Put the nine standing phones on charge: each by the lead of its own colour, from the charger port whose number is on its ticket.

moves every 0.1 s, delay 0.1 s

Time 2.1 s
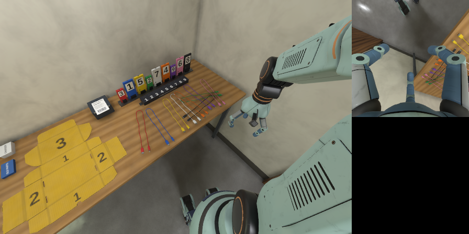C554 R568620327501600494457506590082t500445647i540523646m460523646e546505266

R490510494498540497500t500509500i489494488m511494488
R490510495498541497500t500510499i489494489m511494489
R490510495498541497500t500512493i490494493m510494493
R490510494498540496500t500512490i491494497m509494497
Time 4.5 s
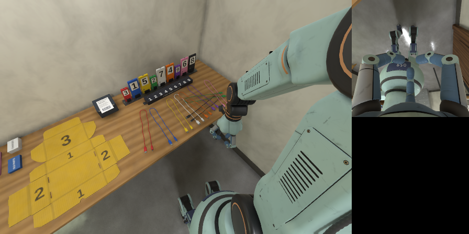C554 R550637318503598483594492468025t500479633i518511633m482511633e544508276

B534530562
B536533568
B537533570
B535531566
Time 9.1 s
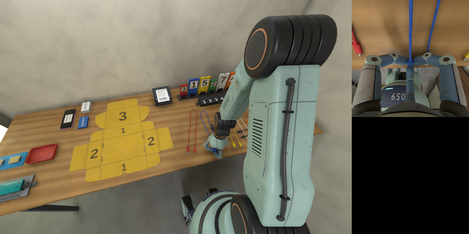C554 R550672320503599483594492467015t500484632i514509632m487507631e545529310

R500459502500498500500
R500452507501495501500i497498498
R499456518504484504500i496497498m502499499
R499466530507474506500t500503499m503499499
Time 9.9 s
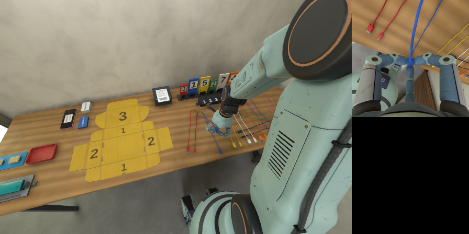C554 R548648341498600500596502529015t500484632i514509632m487507631e546515291

R498492540511464501500
R498492541511463500500
R498491540511463499500
R498491540512463497500
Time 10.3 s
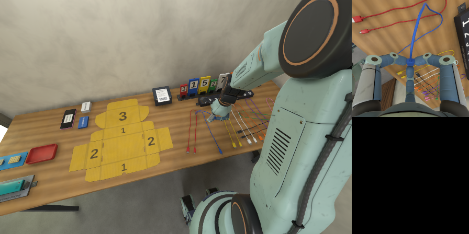C554 R547644359494599513566494574015t500484632i513509632m487507631e546517294

R498491540513463496500
R498491540512463494500
R498491540512464493500
R498492539513465492500
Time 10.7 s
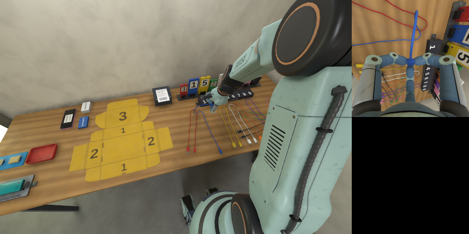C554 R546640376491596526517476595015t500484632i513509632m487507631e547520299

R498491540514464490500
R498491540513465489500
R497491541513465488500
R498491540513465487500
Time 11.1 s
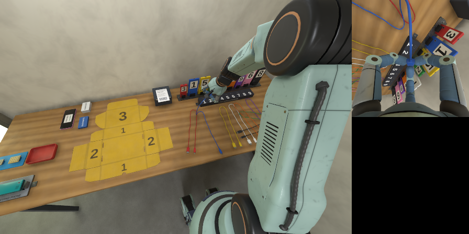C554 R545636395488591539463460584015t500484632i513509632m487507631e547524304

R498492539514466486500
R498491540514467484500
R498491541515467483500
R497494540514469483500
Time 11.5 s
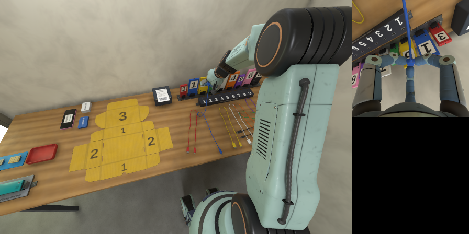C554 R544632412486585550420461545015t500484632i513509632m487507631e548529311

R495501541511476486500
R493508539508484490500
R493513533504492495500
R493515526
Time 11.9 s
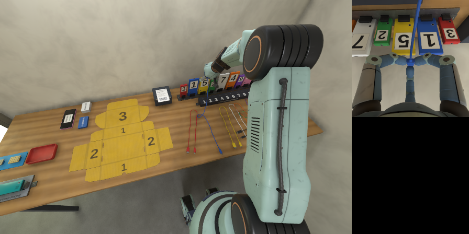C554 R542635430485581556406471517015t500484632i513509632m487507631e548539320

R496510514501500500500
Rt500501500i498498499m502499499
R500499500
hold
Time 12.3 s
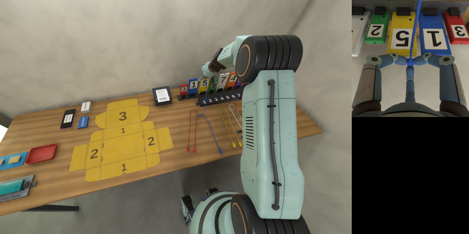C554 R541637433485581557406471517015t500484632i514509632m487507631e547543323

R500501500t500502499i497498498
R502505500501500500500
R505509500502500501500
R504508500
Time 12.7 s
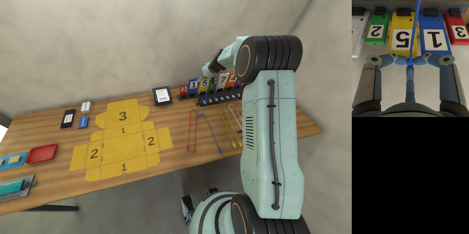C554 R542639433485580558406470517015t500484632i514509632m487507631e548544323

R502506500t500501499i498498499m501500499
R500505499i499499500m501500500
R500504499t500499500i501501500m499501500
R500504498t500497500i503501500m497501500
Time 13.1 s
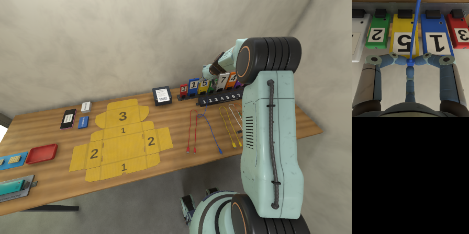C554 R543641433485580559406470517016t500484632i514510632m486507631e548544324

R500504498m498501500
R499503499503500501500
R499502499506500502500t500501500i499500500m502499500
R499502499507500502500
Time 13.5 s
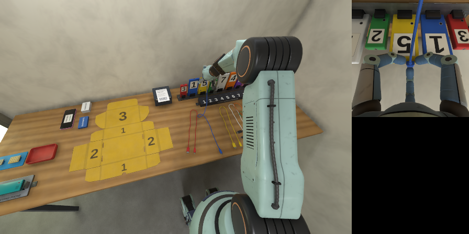C554 R542641432483577562407467515021t500481632i516510632m483508631e548544323

R500502501506500502500m503499500
R500501501506500502500m504499500
R500501501506500501500t500504501i497497501m500501501
R500501501504500500500t500501500i498498499m502500500
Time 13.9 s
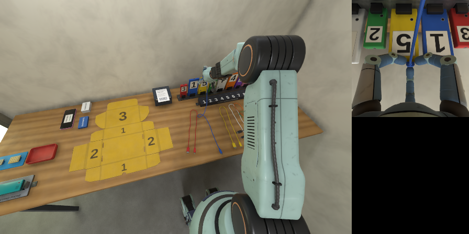C554 R542641433482570569408464512018t500483632i515510632m485508632e549543323

R500500501t500502499i497497498m504499498
Ri497498497m504498497
R499499501t500504498i495497497m506497497
R499498501i495497497
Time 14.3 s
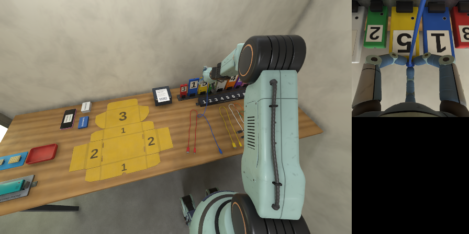C554 R543641433482570570407464512015t500484631i513508631m486508631e549543323

R499498501t500505498i495497497m506497497
Ri495497498m505497498
Rt500503499i497498499m504498498
hold
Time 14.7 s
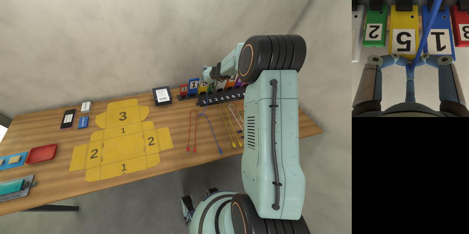C554 R542641433482569570407464512011t500487631i511506631m488507631e549543323

hold
hold
Ri497498498
Rm505497497
R500496499499501499500t500504498i494497496m507496495
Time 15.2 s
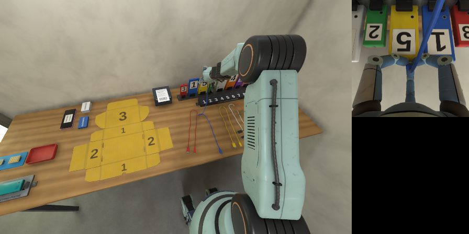C554 R542641433482569570407464512010t500487631i511506631m488507631e549543323

R500490498499501498500
R500490496498502496500t500505498i493496496m508495495
R501495494496503494500
R502498493496504493500i494496497
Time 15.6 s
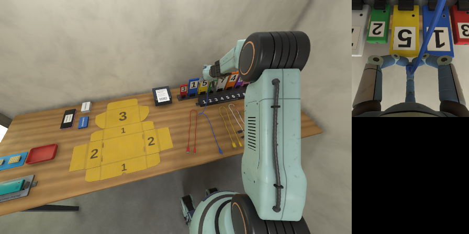C554 R543637431489573567406471517009t500487631i510506630m488506632e547540321

R502499493498504492500m508496494
R502500493500503493500
R501500493501503495500
R503500493502503496500
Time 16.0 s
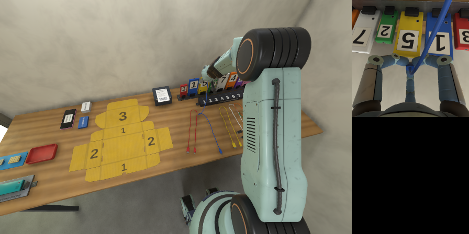C554 R544637429498573568405478520009t500487631i510506631m488507632e545537319

R503500492504502497500
R503500492504500499500
R502500492503499501500e503496495
R503502490502498503500e505493499
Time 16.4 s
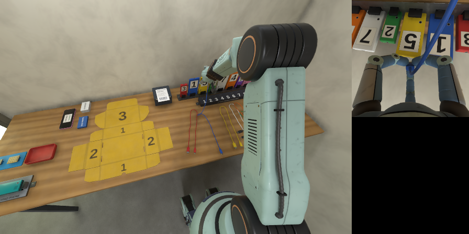C554 R545635425502571571404481522009t500487631i510506631m488507632e544535316

R500501493501497504500t500505497i493496496m509495493
R499518487496497503500t500506497m510494492
R500508485494499500500t500505497i494496496m509495493
R499509486489503492500i494497497m508495493
